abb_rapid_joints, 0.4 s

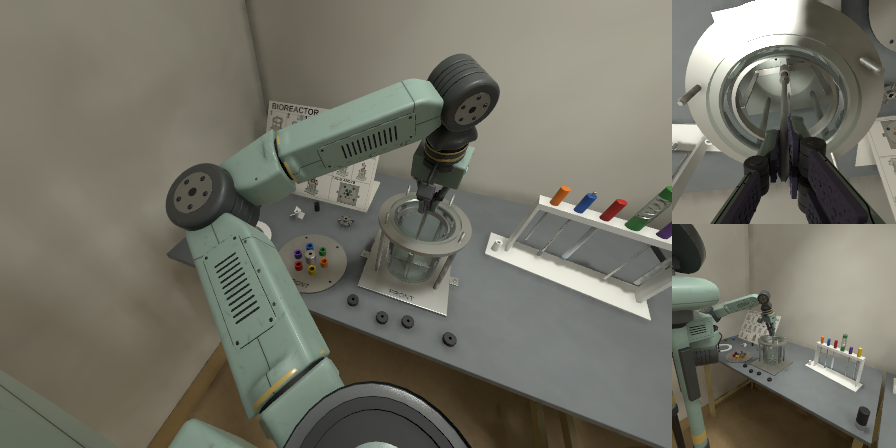R joints -61 100 63 117 82 97 131, 685 -3 1011, 30 -6 -95, 17 98 0, 7. Torso joints 618. Base. Head 22 45. Camera 232 30 1350, 66 26 -70, 37 -93 0
MoveAbsJ [-60.9,100.2,62.8,116.5,81.5,97.2,131.3], vmax, fine, tool0;
g_MoveTo 6.6;
Set_torso [617.8];
Set_base [0.0,0.0,0.0];
Set_head [21.7,44.6];

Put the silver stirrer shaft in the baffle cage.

MoveAbsJ [-61.2,99.5,63.7,117.6,82.3,96.6,130.9], vmax, fine, tool0;
g_MoveTo 0.3;
Set_base [-0.1,-0.1,0.0];
